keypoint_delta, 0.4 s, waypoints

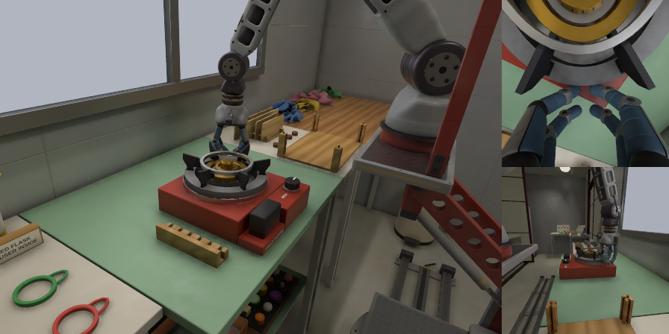R -37 384 904, 0 100 0, -100 0 2, 12, tips 19 -14 146, 18 14 146, -18 14 146, -18 -14 146. Base. Camera 486, 3 43 90, 100 -6 0

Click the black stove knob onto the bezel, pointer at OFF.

R500500495504500500495500501t500500500i500500500m500500500r500500500
